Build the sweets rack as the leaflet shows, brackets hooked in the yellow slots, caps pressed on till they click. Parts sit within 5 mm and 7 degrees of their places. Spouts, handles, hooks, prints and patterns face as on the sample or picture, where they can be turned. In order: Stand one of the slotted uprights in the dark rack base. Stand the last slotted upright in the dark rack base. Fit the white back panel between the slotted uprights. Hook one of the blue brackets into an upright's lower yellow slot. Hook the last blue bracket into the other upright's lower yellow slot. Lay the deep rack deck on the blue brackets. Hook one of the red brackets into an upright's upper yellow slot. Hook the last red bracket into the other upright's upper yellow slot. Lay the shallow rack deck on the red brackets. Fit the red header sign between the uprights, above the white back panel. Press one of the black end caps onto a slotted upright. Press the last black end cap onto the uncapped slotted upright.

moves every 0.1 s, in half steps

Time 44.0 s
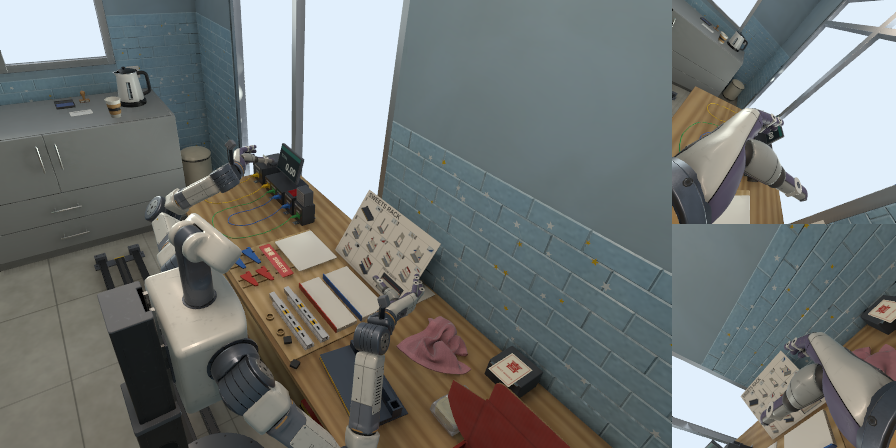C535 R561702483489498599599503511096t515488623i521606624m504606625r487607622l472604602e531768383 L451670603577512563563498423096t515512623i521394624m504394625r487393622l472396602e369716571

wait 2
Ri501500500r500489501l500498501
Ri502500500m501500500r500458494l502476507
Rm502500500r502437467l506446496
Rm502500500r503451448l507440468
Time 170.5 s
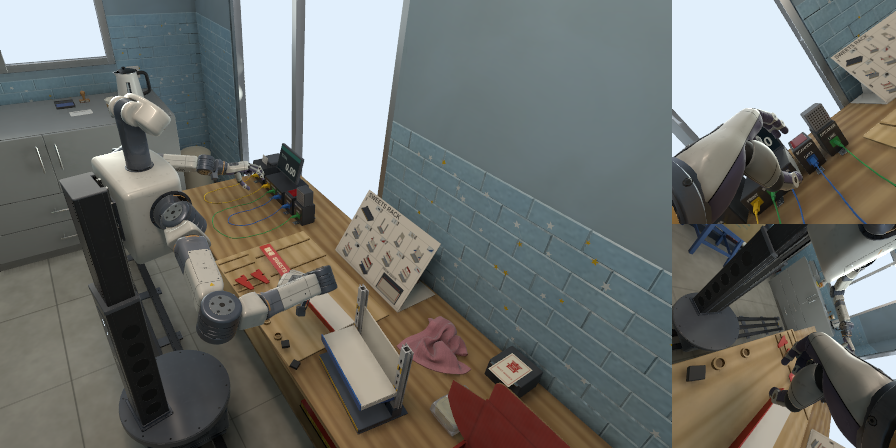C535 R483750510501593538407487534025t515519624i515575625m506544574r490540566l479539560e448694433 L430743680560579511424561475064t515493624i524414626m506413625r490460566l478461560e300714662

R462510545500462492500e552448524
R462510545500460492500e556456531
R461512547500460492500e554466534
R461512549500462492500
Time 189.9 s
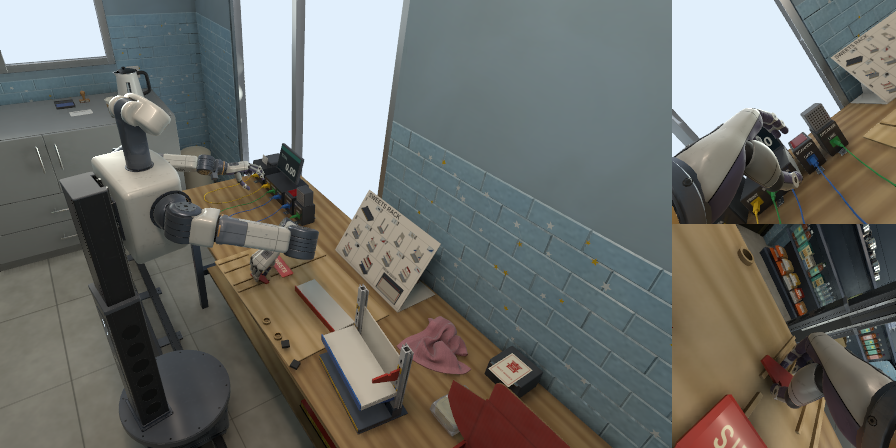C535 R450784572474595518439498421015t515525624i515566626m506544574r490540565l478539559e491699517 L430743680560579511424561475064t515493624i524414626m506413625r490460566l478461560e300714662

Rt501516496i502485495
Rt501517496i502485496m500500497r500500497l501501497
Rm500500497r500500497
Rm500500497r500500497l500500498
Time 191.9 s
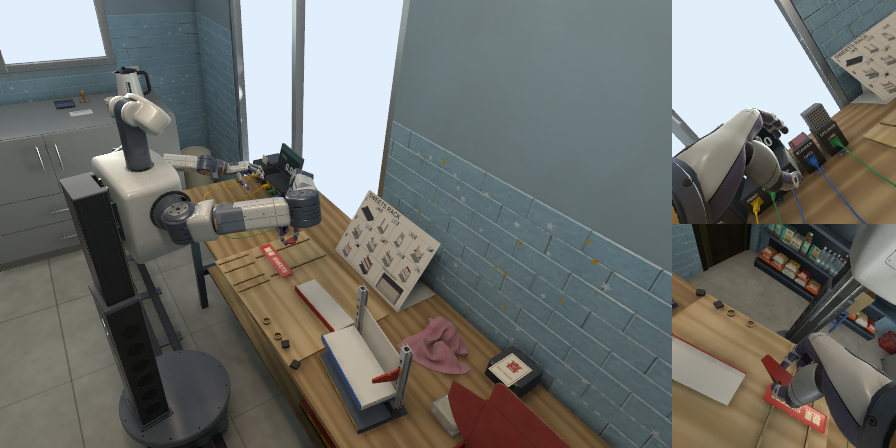C535 R480737571524597490419514443014t515526624i515565625m507546563r490543556l478542551e493668517 L430743680560579511424561475064t515493624i524414626m506413625r490460566l478461560e300714662

R549454471485522468500e495462487
R546460466485522468500e495462485
R545464460485522466500
R541472454487520468500
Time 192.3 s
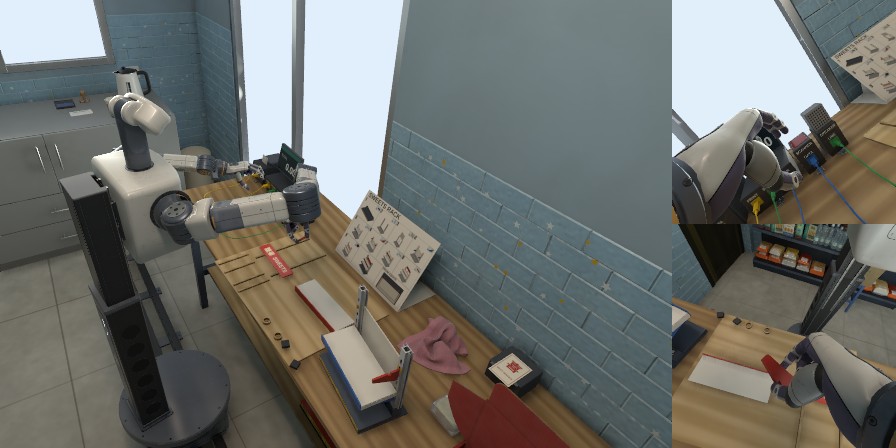C535 R490729563542587475416527453014t515526624i515565625m507546563r490543556l478542551e492661513 L430743680560579511424561475064t515493624i524414626m506413625r490460566l478461560e300714662

R540476449487520468500
R539482443489522468500
R538486439489522466500e496482460
R537492431489522466500e495486458
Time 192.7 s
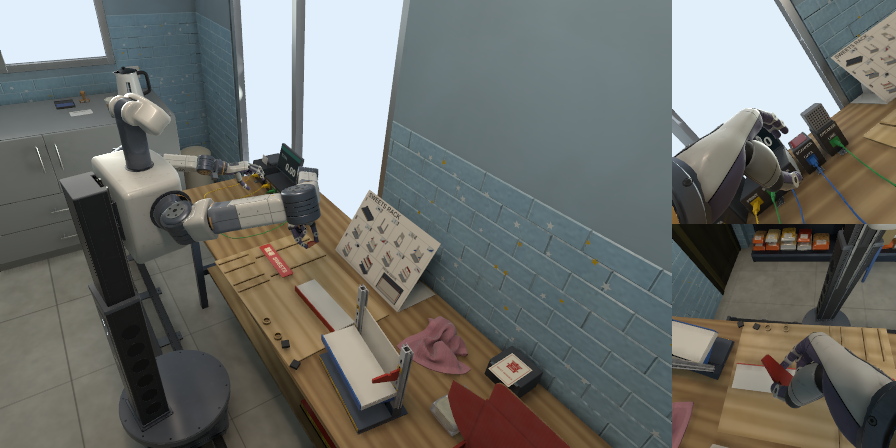C535 R498725550556573462418544463014t515526624i515565625m507546563r490543556l478542551e491658506 L430743680560579511424561475064t515493624i524414626m506413625r490460566l478461560e300714662

R534496427489520466500e494490454
R532502422491520465500
R530506418493520467500
R528510410493520467500
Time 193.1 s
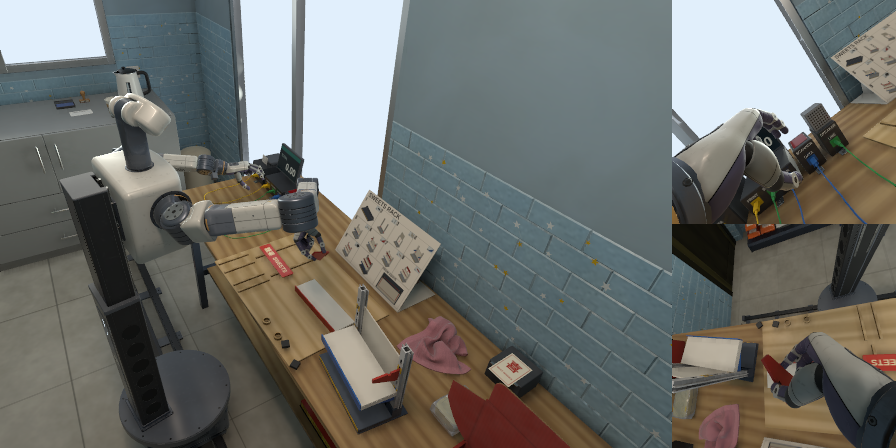C535 R505725534565556449425560472014t515526624i515565625m507546563r490543556l478542551e490658495 L430743680560579511424561475064t515493624i524414626m506413625r490460566l478461560e300714662

R527514404493522465500
R524520403495520464500e487518427
R524524399495520464500e482518426
R522528393496518464500e476530417
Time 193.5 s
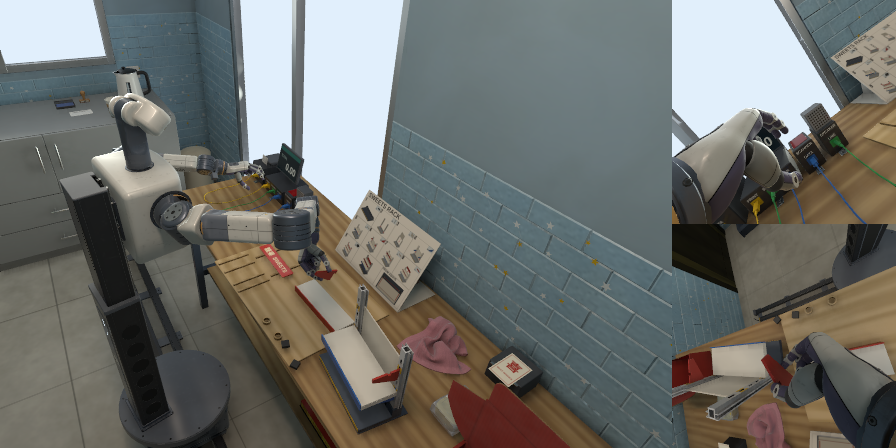C535 R510728513568537437439576478014t515526624i515565625m507546563r490543556l478542551e487661480 L430743680560579511424561475064t515493624i524414626m506413625r490460566l478461560e300714662

R520532392497518466500e472556406
R518536390497518466500e465576401
R520536392497518468500e455576405
R530536410498514472500e460554429
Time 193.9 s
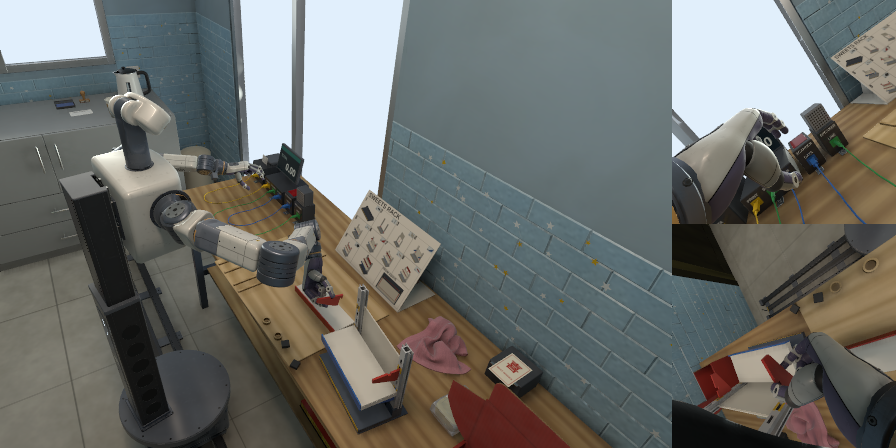C535 R514735491566520428456588484014t515526624i515565625m507546563r490543556l478542551e480674461 L430743680560579511424561475064t515493624i524414626m506413625r490460566l478461560e300714662

R542534436499510476500e475532460
R548524476499506484500e502512500
R546518503e515500521
R530510514
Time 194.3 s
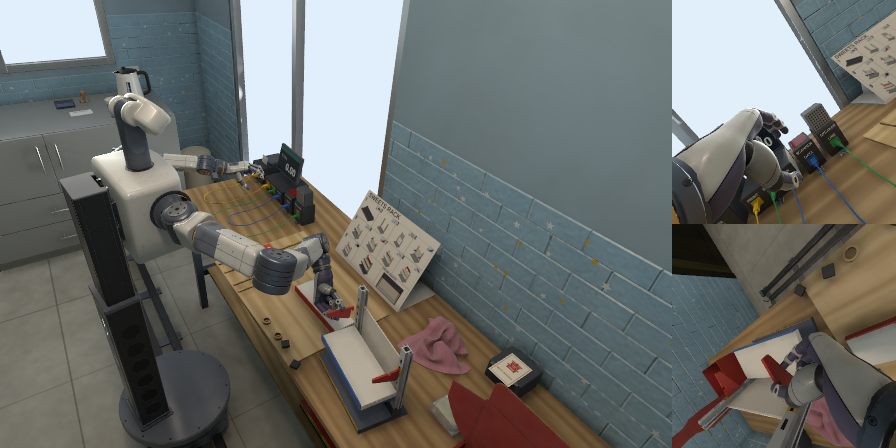C535 R523739486565513425463592485014t515526624i515565625m507546563r490543556l478542551e478678459 L430743680560579511424561475064t515493624i524414626m506413625r490460566l478461560e300714662

hold
hold
hold
hold
